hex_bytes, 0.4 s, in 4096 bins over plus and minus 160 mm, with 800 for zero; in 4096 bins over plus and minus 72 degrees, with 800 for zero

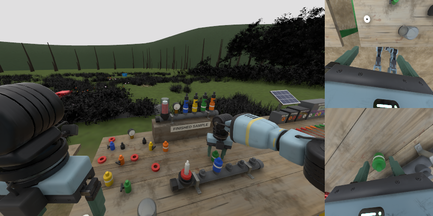R 291 459 456, 1 100 0, 96 -1 -28, 56. L -180 264 119, 0 100 0, 100 0 0, 110. Base. Camera 499, 0 37 93, 100 0 0

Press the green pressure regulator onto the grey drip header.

800800800800800800DAC800800800800800800000800800800
